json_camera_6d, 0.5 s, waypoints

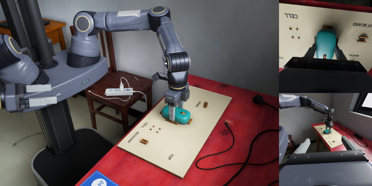R -276 2 766, 90 -9 43, 44 32 -84, 110. L 146 78 990, 6 83 56, 56 -49 67, 62. Camera 661, -5 -83 -56
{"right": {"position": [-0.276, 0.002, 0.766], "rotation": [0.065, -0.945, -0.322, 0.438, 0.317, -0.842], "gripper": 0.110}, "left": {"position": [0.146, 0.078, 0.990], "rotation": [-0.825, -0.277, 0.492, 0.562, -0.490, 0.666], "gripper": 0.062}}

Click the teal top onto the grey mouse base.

{"right": {"position": [-0.276, 0.002, 0.765], "rotation": [0.065, -0.945, -0.322, 0.437, 0.316, -0.842], "gripper": 0.110}, "left": {"position": [0.147, 0.088, 0.997], "rotation": [-0.825, -0.278, 0.491, 0.562, -0.492, 0.665], "gripper": 0.053}}
